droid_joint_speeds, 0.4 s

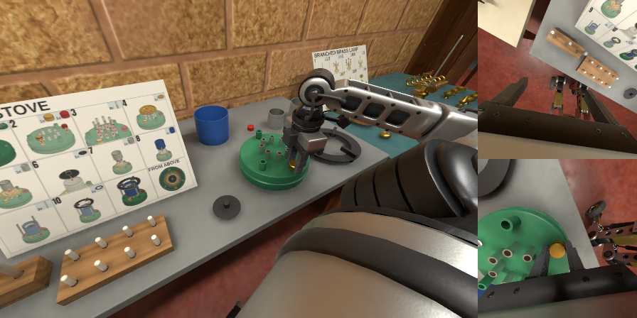R joints 115 112 -110 130 -95 98 140, 244 -429 78, 0 0 -100, -86 51 0, 30. L joints 133 47 -108 104 121 -98 54, 394 209 274, 0 0 -100, 0 -100 0, 110. Torso joints 317. Base. Head -46 41. Camera 99 -61 418, 52 -54 -66, -72 -70 0

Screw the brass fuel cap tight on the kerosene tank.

[0.05, 0.00, -0.04, -0.01, 0.00, 0.02, 0.01, 0.63, 0.00, 0.00, 0.00, 0.00, 0.00, 0.00, 0.00, 0.00, 0.000, 0.000, 0.000, 0.000, 0.00, 0.00]
